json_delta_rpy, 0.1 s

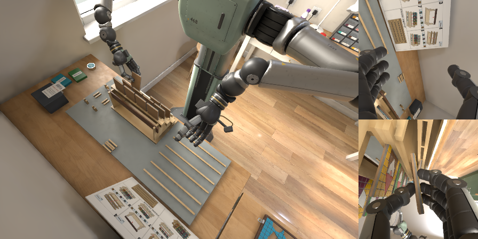R 359 -224 1032, 14 77 -62, -97 -3 -25, 1, tips 0 -11 143, 23 7 146, 0 8 144, -23 7 147. L 528 215 1194, 79 -12 -60, 57 -24 79, 95, tips 0 58 145, 23 -56 147, 0 -55 147, -23 -55 146. Base. Camera 776 296 1742, -45 -23 -86, -60 79 11

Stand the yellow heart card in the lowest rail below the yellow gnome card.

{"right": {"position": {"x": -1.8, "y": -3.1, "z": -13.5}, "rotation": {"roll": 0.0, "pitch": -0.6, "yaw": 0.2}, "grip": 0.00}}
